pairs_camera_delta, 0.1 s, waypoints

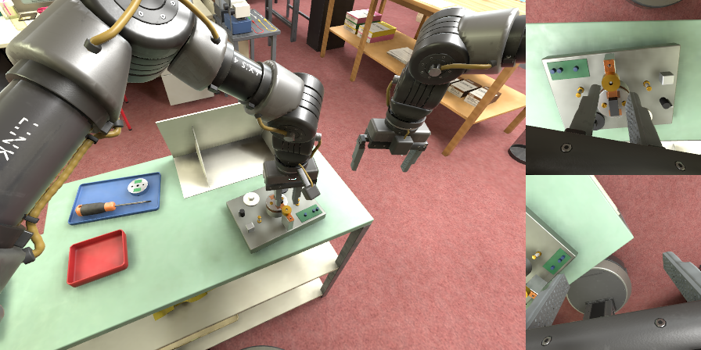R 280 -23 611, 0 65 76, 100 3 -2, 110. L 58 60 624, 0 66 76, -99 11 -10, 31. Base. Camera 649, 0 -66 -76

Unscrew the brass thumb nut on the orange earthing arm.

R: position x=+0 y=+0 z=+0 rotation rx=+0.0 ry=+0.1 rz=-0.1 | L: position x=+2 y=+9 z=+11 rotation rx=+0.0 ry=+0.1 rz=+0.1 | base forward=+0 left=+0 turn_left=+0.1
